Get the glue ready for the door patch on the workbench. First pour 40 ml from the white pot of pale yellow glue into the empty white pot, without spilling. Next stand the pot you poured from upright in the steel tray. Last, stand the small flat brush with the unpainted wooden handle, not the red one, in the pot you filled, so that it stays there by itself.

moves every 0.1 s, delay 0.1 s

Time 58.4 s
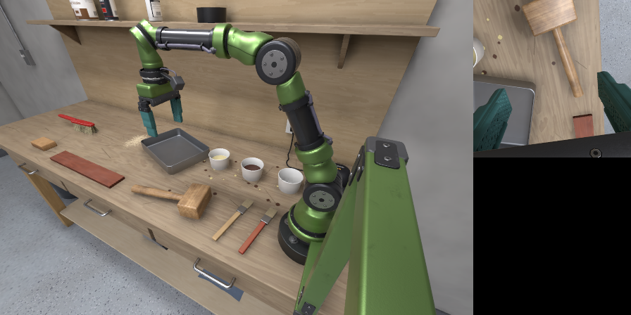C535 R447566384500600500454500411094e518515355

hold
R502502502500502499500
R506505506499506498500
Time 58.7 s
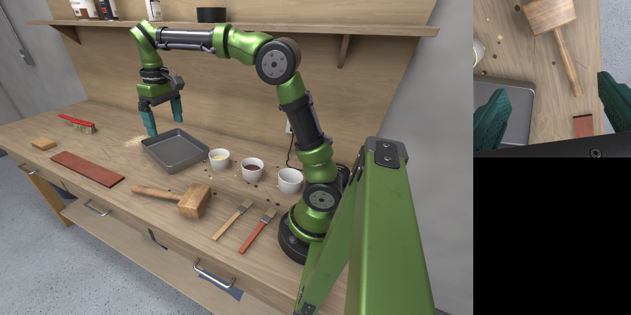C535 R447566385500600500454500411094e518515355

R512509512497513496500
R518514517496520495500
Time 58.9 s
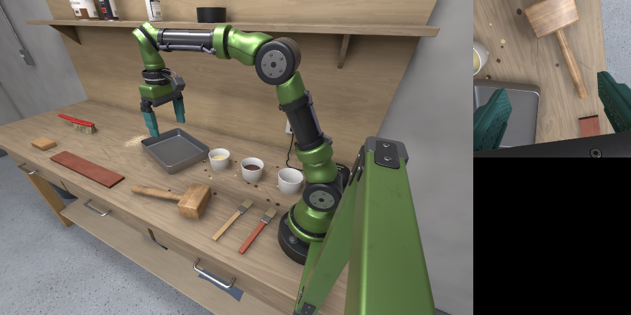C535 R448567386502600499448500414094e518515355

R522518521495524494500
R523518523494525494500
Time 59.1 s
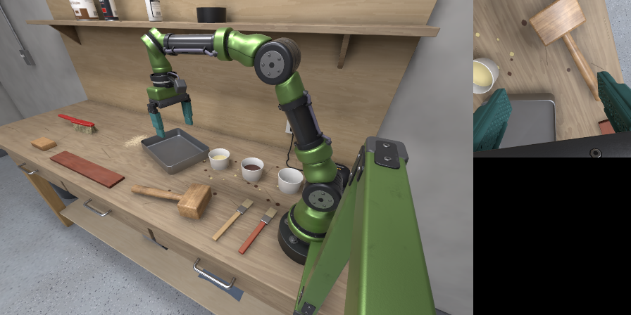C535 R453571391506600495434500424094e518516356

R523518523493526494500
R522518522492526495500
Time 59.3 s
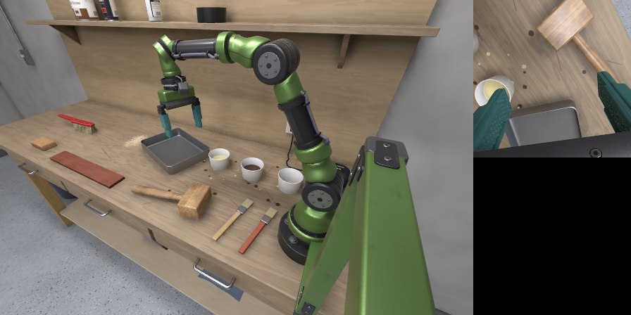C535 R458575396509599488421500439094e518516359

R522519522492526496500
R521518523492526496500
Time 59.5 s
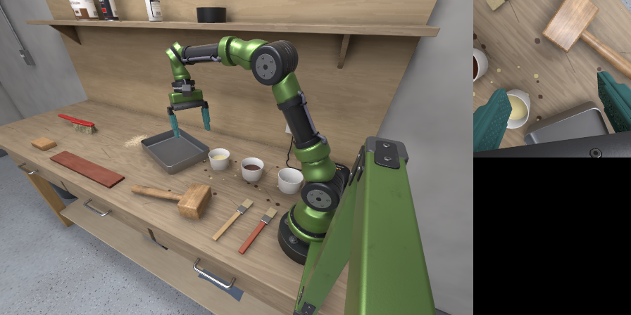C535 R463579401509598480410499456094e517517362

R521518523491526497500
R520518522491526498500
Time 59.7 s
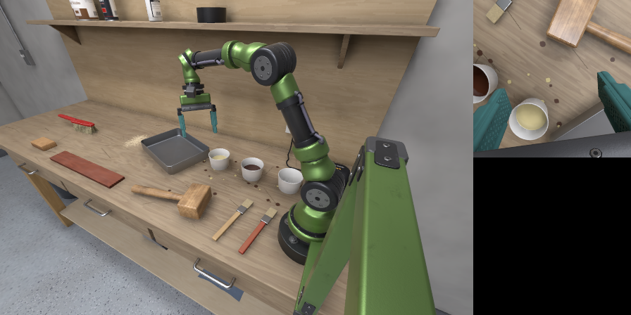C535 R468583406507596472403500475094e517519365

R520519523492526499500
R520518524492526500500
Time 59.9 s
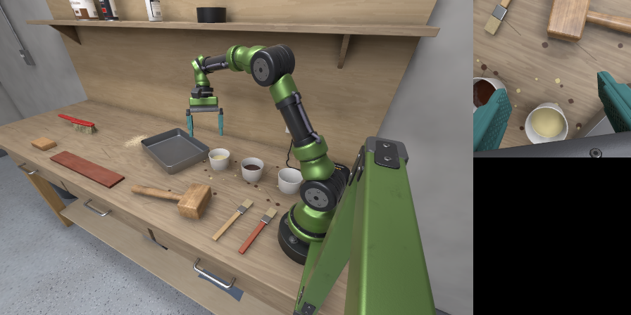C535 R472587411502593464400500496094e518520369

R519518523491526501500
R518518523491525502500
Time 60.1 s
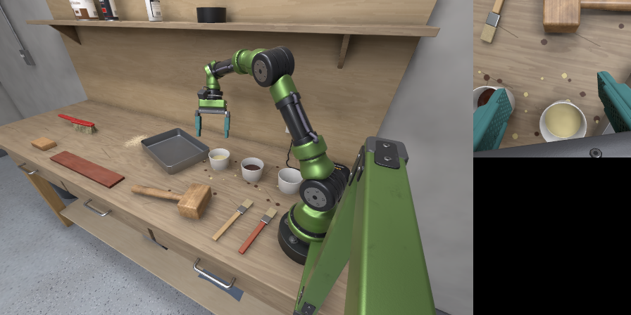C535 R477591416493591459401500516094e518522373

R519518524492525503500
R518518525493526504500
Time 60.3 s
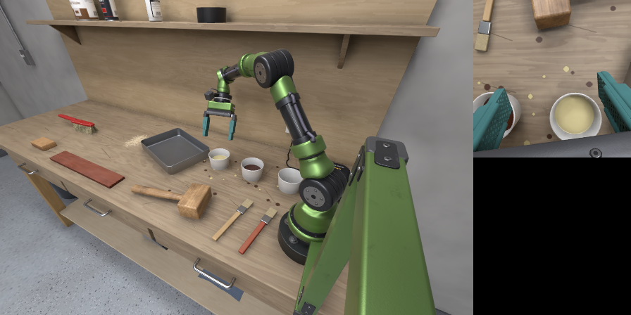C535 R481595421483588455406500535094e520523378

R518517525493526505500
R518517526493526505500
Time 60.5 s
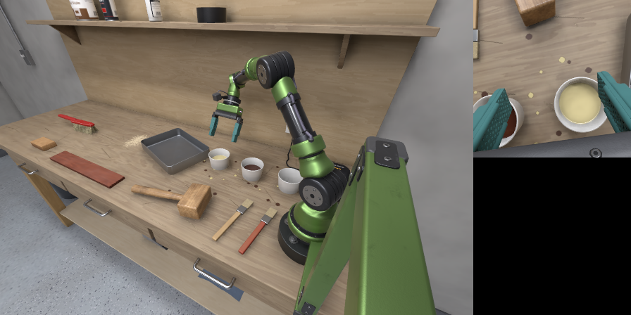C535 R485599427471584454415500553094e521525382

R517518526493526506500
R516520525494526507500
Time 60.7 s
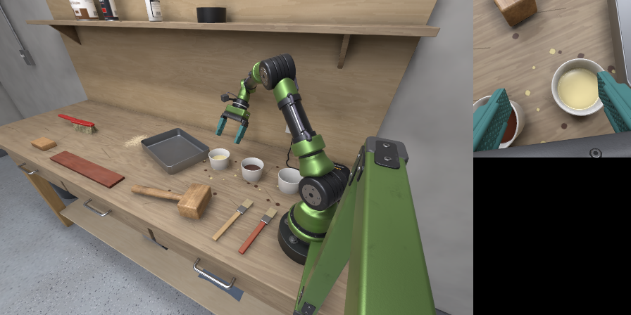C535 R489603433459580457428500569094e523527386

R512523520496523507500
R505527513497520506500
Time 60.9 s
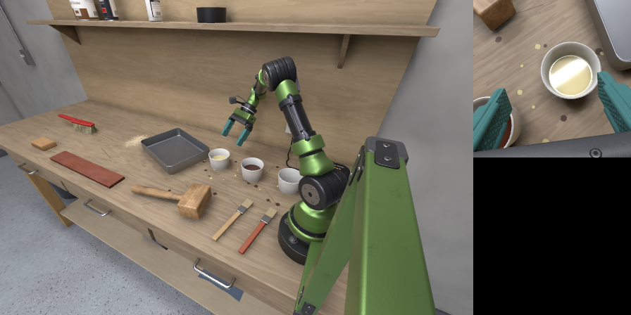C535 R492608438446576463443500582094e526529389

R499527507497515504500
R497521503498510503500
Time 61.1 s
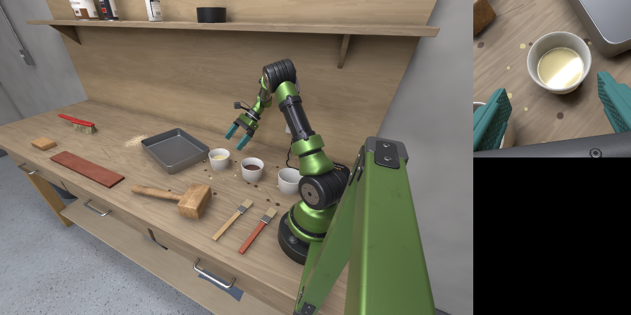C535 R493614440438572469455500589094e526531392

R498513500500505502500
hold
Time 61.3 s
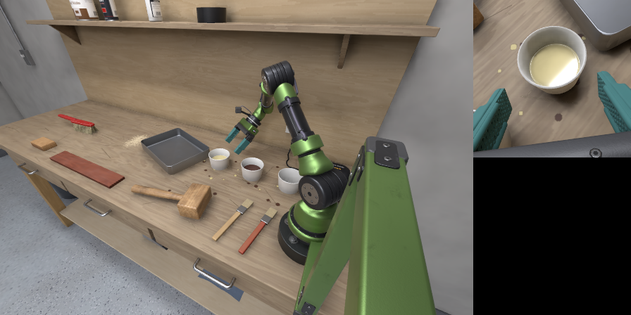C535 R492618441435571472461500592094e526533393

R499501500500500500500
hold
